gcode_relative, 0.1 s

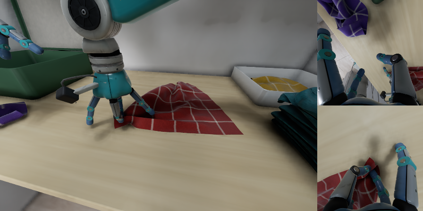R 407 70 821, 0 0 -100, 99 13 0, 0, tips 0 -6 122, 75 0 122, 0 6 122, -84 0 118. L 433 301 971, 0 0 -100, 100 0 0, 43, tips 0 29 123, 96 0 108, 0 -28 124, -95 0 110. Base. Head -5 34. Camera 166 -8 1015, 83 -8 -56, -9 -100 0

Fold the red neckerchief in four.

T2 G91 G1 X0.0 Y0.0 Z0.0 A0.0 B0.0 C0.0 S43.6
